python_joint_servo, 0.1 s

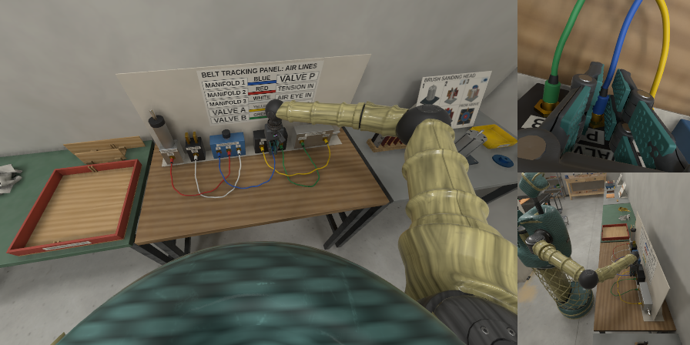R joints 84 33 78 88 -96 -74 51, 810 -107 65, 1 0 -100, -11 99 0, 13. Torso joints 782. Base. Head -3 53. Camera 125 -5 782, 60 -3 -80, -5 -100 0
arm.servo_j([1.459, 0.568, 1.356, 1.534, -1.667, -1.290, 0.884])
arm.gripper.move(0.013)
torso.move(0.782)
base.move(0.000, 0.000, 0.000)
head.move(-0.049, 0.924)

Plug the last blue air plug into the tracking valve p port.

arm.servo_j([1.459, 0.568, 1.356, 1.535, -1.667, -1.289, 0.885])
arm.gripper.move(0.028)
